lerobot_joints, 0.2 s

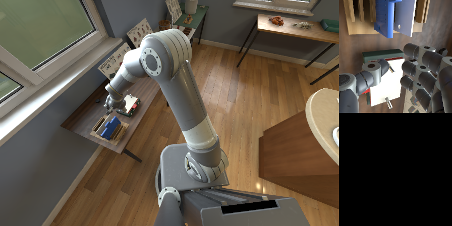R joints -29 34 20 106 -15 20 -16, 483 487 921, 19 39 -90, 40 81 43, 20, tips 0 -23 176, 30 21 179, 0 20 178, -30 20 178. Torso joints 751. Base. Camera 8 150 1604, 51 -5 -86, -9 -100 0
{"j1.pos": -29.3, "j2.pos": 34.3, "j3.pos": 20.4, "j4.pos": 106.2, "j5.pos": -14.6, "j6.pos": 19.9, "j7.pos": -16.0, "grip.pos": 13, "thumb_x.pos": 0.0, "thumb_y.pos": -22.8, "thumb_z.pos": 176.2, "index_x.pos": 30.3, "index_y.pos": 20.9, "index_z.pos": 178.6, "middle_x.pos": 0.0, "middle_y.pos": 20.5, "middle_z.pos": 178.1, "ring_x.pos": -30.3, "ring_y.pos": 20.2, "ring_z.pos": 177.8, "t1.pos": 750.8, "forward.pos": 0.0, "left.pos": 0.0, "turn_left.pos": 0.0}

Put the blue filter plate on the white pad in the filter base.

{"j1.pos": -39.1, "j2.pos": 33.9, "j3.pos": 15.9, "j4.pos": 102.2, "j5.pos": -17.8, "j6.pos": 30.1, "j7.pos": -11.9, "grip.pos": 13, "thumb_x.pos": 0.0, "thumb_y.pos": -22.9, "thumb_z.pos": 176.1, "index_x.pos": 30.3, "index_y.pos": 20.9, "index_z.pos": 178.5, "middle_x.pos": 0.0, "middle_y.pos": 20.5, "middle_z.pos": 178.0, "ring_x.pos": -30.3, "ring_y.pos": 20.2, "ring_z.pos": 177.8, "t1.pos": 750.8, "forward.pos": -0.1, "left.pos": 0.0, "turn_left.pos": 0.0}
